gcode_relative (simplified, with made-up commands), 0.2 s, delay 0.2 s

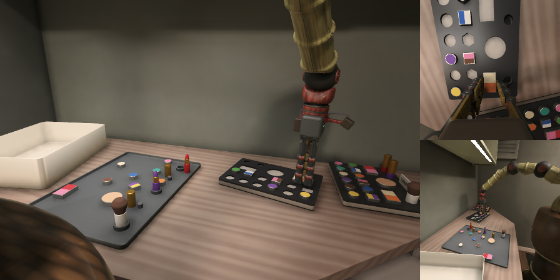R 785 -212 41, 0 0 -100, 99 -14 0, 34. Base. Camera 80 -189 350, 89 34 -31, 37 -93 2

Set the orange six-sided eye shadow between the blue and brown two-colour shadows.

G91 G1 X-0.6 Y3.7 Z12.8
